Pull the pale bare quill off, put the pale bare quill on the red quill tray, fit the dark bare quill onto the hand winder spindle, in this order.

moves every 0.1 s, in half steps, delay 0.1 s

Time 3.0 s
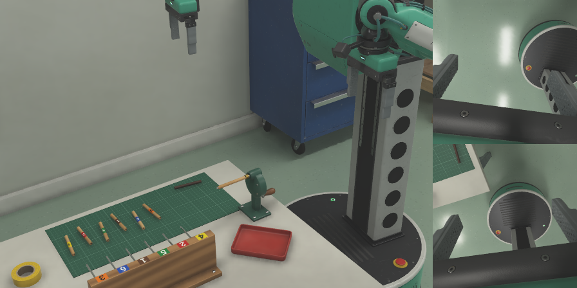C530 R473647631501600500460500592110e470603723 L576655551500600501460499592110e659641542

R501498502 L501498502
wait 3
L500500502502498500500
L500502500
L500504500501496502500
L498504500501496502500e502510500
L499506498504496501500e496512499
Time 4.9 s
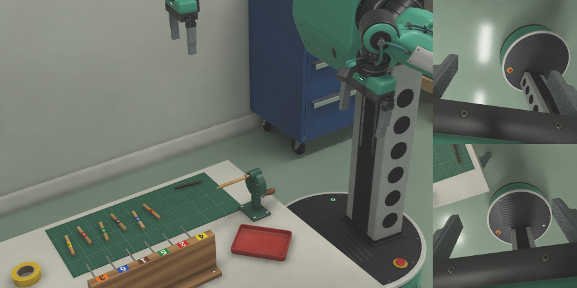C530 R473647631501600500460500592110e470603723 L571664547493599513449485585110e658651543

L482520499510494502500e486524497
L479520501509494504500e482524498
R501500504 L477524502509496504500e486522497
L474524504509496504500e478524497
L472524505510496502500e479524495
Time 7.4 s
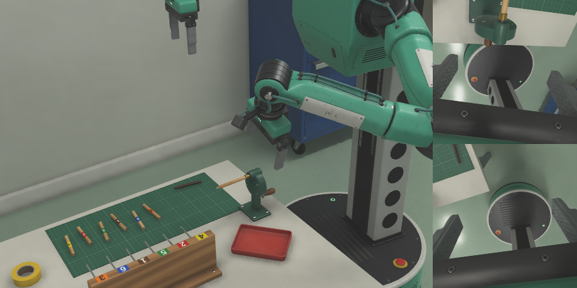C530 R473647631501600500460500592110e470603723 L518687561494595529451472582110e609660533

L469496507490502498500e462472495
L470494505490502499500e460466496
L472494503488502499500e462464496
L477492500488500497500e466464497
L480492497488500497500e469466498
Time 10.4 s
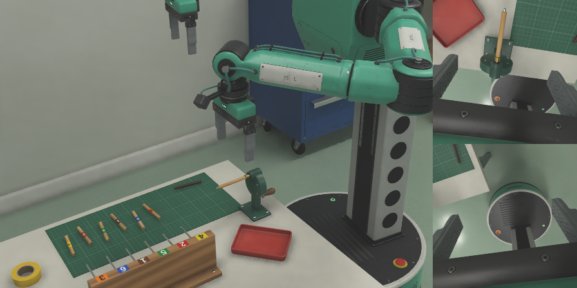C530 R473647631501600500460500592110e470602723 L503682555500600500449500586110e593634532

L498518500500498500460
L496536493500500500460
L493552488500500500460
L493564488498498500468
L494566490
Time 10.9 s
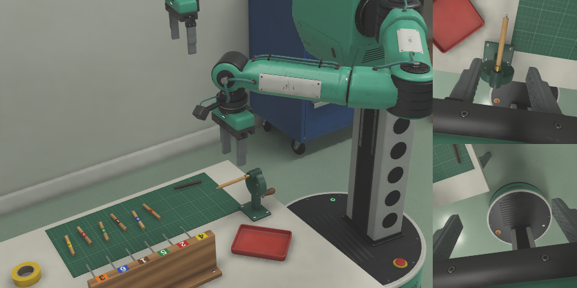C530 R473647631501600500460500592110e470602723 L502691553500600500448500586034e592638532

L498552493
L499536498
L500520500
L501510502
L501502502
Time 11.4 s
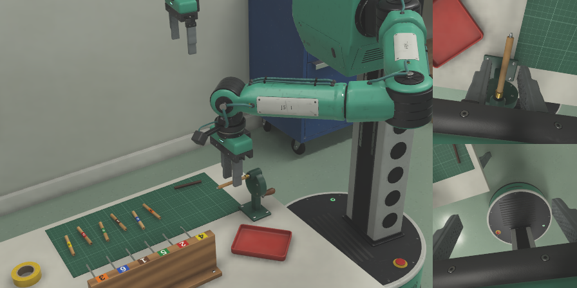C530 R473647631501600500460500592110e470602723 L501702551500600500448501585032e591641532

hold
hold
L499498504500500500468
hold
L501498502
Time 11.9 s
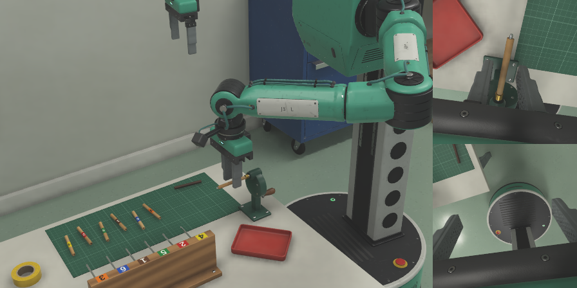C530 R473647631501600500460500592110e470602723 L501703551500600500448501585009e591641532

hold
L499496504
L492496498e489492501
L483496494
L471496484
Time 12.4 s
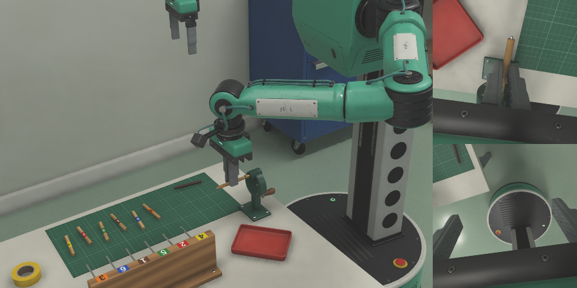C530 R473647631501600500460500592110e470603723 L499703549501600500448501585007e590640532

L458496477
L453496474
L451496473
L451496473
L454498476
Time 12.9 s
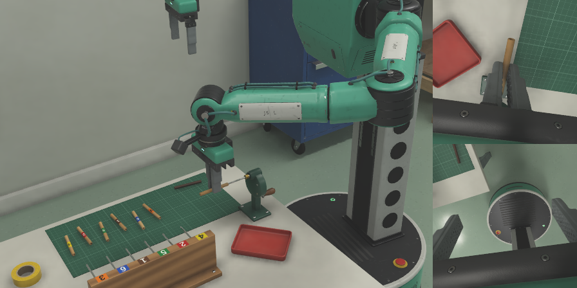C530 R473647631501600500460500592110e470603723 L488703543501600500448501585007e580641535

L462498480
L471498484
L482496489
L489496493
hold
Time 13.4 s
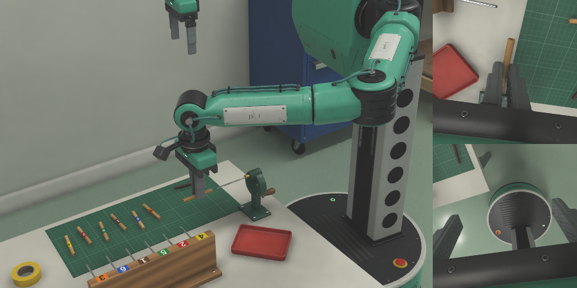C530 R473647631501600500460500592110e470603723 L481703538500600500448500585007e574642537

L500498502
hold
hold
L495498497
L490500489500502500500
L504508483
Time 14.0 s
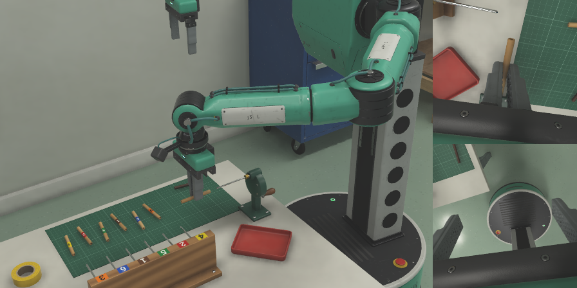C530 R473647631501600500460500592110e470603723 L479703537500600500448500585007e572642538

L528516480500504500500e520502493
L559524478500504502500e548502481
L583530482500506502500
L597534483
L601534482502504499500
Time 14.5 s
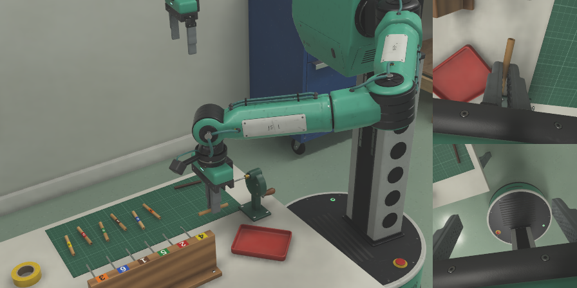C530 R474647631501600500460500592110e470603723 L495710531499600499451500587007e588643533

L595532485502506499500
L588530485
L566520490500504500500
L547514493
L527508499
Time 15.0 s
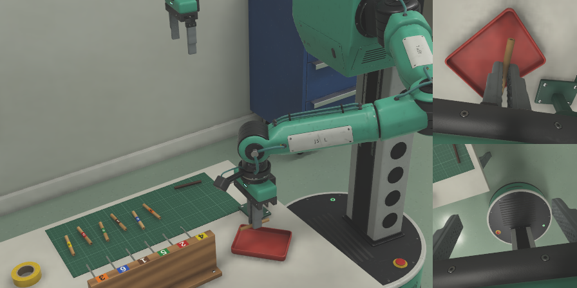C530 R473647631501600500460500592110e470603723 L515717527500600500455500589007e606645530

L515504500
L508500502
hold
hold
hold
L500504502
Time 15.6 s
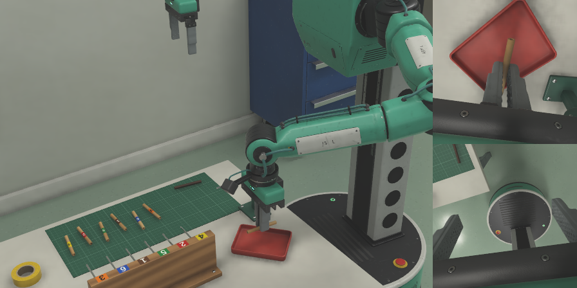C530 R473647631501600500460500592110e470603723 L517718527500600500455500589007e608645530

L501514502
L503528503e487506501
L503536503e487506501
L501534504
L501526504
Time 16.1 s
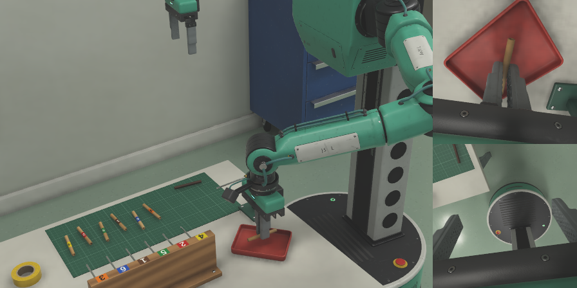C530 R473647631501600500460500592110e470603723 L517726527500600500455500589007e607646530

L501516502
L502508500
L501502502
L501500502
L501498502
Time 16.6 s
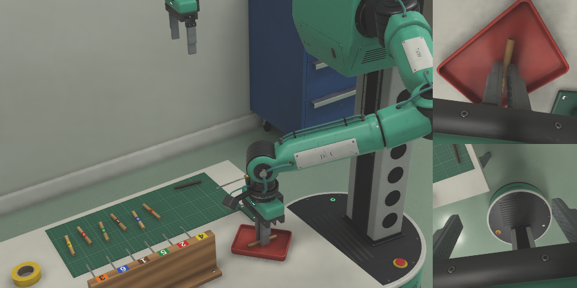C530 R473647631501600500460500592110e470603723 L517729527500600500455500589007e606647531

hold
L501498502500500500525
hold
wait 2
L501494502
L501484502
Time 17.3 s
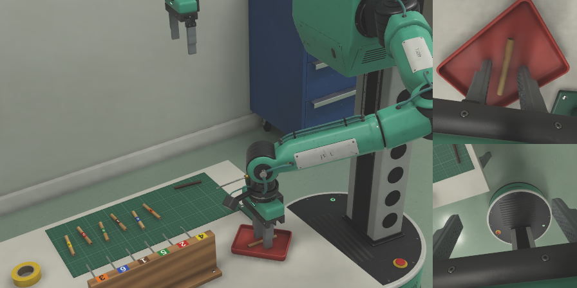C530 R473647631501600500460500592110e470603723 L517729527500600500455500589032e607647531

L499470504
L490450516
L482430530498502500500
L473414543498504500500
L469404548500504500500
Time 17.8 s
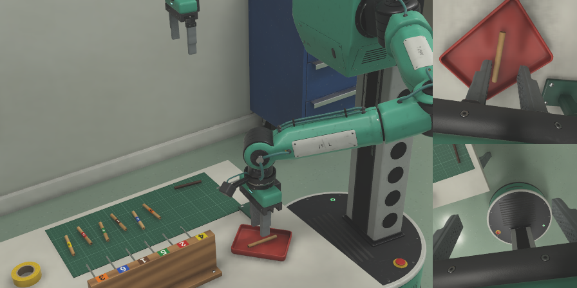C530 R473647631501600500460500592110e470603723 L514715532500600500456500590032e605644530

L464404553e465474501
L460410560500504500500e450470504
L453430573
L444454583500504500500
L440486590
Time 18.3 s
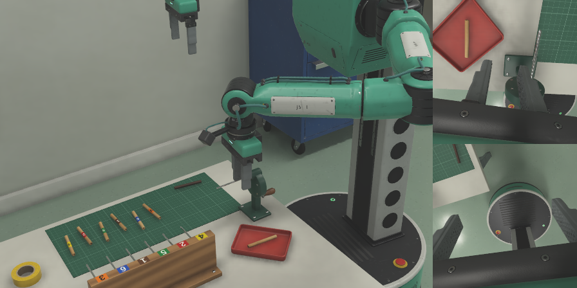C530 R473647631501600500460500592110e470603723 L503696547500600500458500591032e593638532

L437510593500504500500
L440532590e413512525
L442544589500504500500
L443552585
L446554581500502500500
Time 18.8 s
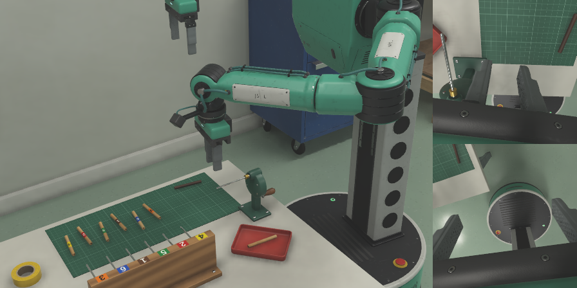C530 R473647631501600500460500592110e470603723 L487702570500600500461500592032e571642538

L449554578500504500500
L453548571
L463538557501502502500e448522534
L475524541e465510524
L486512523
